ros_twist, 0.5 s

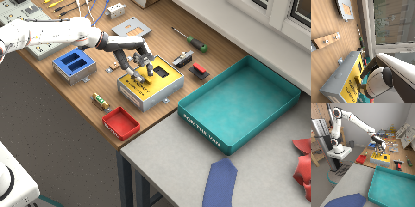R 703 -59 84, 6 -72 -69, 100 0 8, 8, tips 21 45 177, 24 87 178, 8 62 106, -14 57 94, -30 56 85. Base. Camera -127 -1044 1394, 44 49 -75, 75 -67 0

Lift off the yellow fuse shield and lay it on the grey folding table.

twist: {linear: {x: 0.000, y: 0.000, z: -0.019}, angular: {x: 0.00, y: 0.00, z: 0.00}}
gripper: {position: 0.007}
thumb: {thumb_x: 0.001, thumb_y: 0.007, thumb_z: 0.001}
index: {index_x: 0.001, index_y: -0.002, index_z: -0.001}
middle: {middle_x: 0.000, middle_y: 0.000, middle_z: 0.000}
ring: {ring_x: 0.000, ring_y: 0.000, ring_z: 0.000}
little: {little_x: 0.000, little_y: 0.000, little_z: 0.000}
cmd_vel: {linear: {x: 0.000, y: 0.000}, angular: {z: 0.000}}
